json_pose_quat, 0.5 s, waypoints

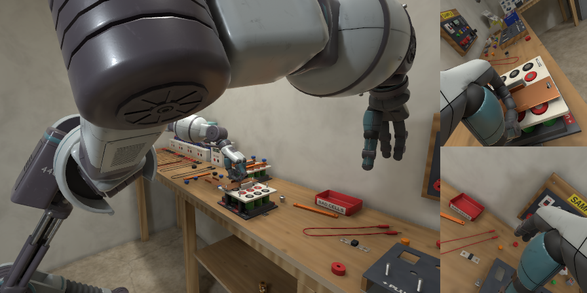R 583 -637 312, 0 0 -100, 100 0 0, 119, tips 21 -14 152, 30 130 154, 6 130 155. L 632 -79 87, 0 -17 -99, -11 98 -16, 0, tips 24 -48 133, 28 -66 135, 9 -55 79. Base. Camera -54 -834 464, 60 77 -20, 78 -62 -3
{"right": {"position": [0.583, -0.637, 0.312], "rotation": [0.000, 0.707, 0.707, 0.000], "gripper": 0.119, "thumb": [0.021, -0.014, 0.152], "index": [0.030, 0.130, 0.154], "middle": [0.006, 0.130, 0.155]}, "left": {"position": [0.632, -0.079, 0.087], "rotation": [0.004, 0.053, -0.995, 0.083], "gripper": 0.000, "thumb": [0.024, -0.048, 0.133], "index": [0.028, -0.066, 0.135], "middle": [0.009, -0.055, 0.079]}, "base": [0.000, 0.000, 0.000]}

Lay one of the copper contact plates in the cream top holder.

{"left": {"position": [0.632, -0.079, 0.080], "rotation": [0.004, 0.053, -0.995, 0.084], "thumb": [0.024, -0.048, 0.132], "index": [0.028, -0.065, 0.135], "middle": [0.009, -0.056, 0.079]}}
